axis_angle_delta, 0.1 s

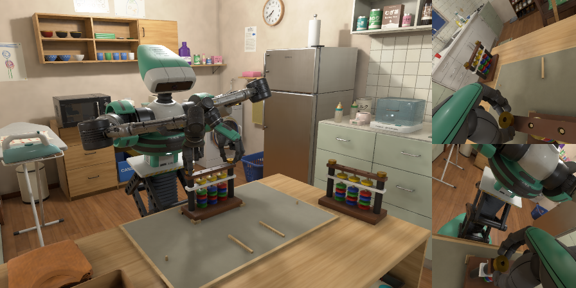R 437 -107 190, 0 1 -100, -91 41 0, 27, tips 15 26 124, 24 68 125, 6 68 125, -10 40 66, -21 40 59. L 437 72 190, 0 0 -100, -81 -59 0, 24, tips 14 -27 125, 24 -65 126, 6 -68 126, -10 -40 66, -21 -39 60. Base. Camera 1298 -607 557, -78 56 -27, 59 81 -2

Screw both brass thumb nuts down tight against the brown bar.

right position: 0.0 0.1 0.0; rotation: 0.00 -0.01 -1.00 4.5; gripper: 0.9; thumb: 0.0 0.3 0.0; index: 0.0 -0.4 0.0; middle: 0.0 -0.5 0.0; ring: 0.0 0.0 -0.1; little: -0.1 0.0 -0.1
left position: 0.0 0.0 0.0; rotation: 0.00 0.00 -1.00 4.5; gripper: 2.0; thumb: 0.1 -0.3 -0.1; index: -0.1 0.4 0.0; middle: 0.0 0.2 0.0; ring: 0.0 0.0 -0.1; little: -0.1 0.0 -0.1
base: 0.0 0.0 0.0
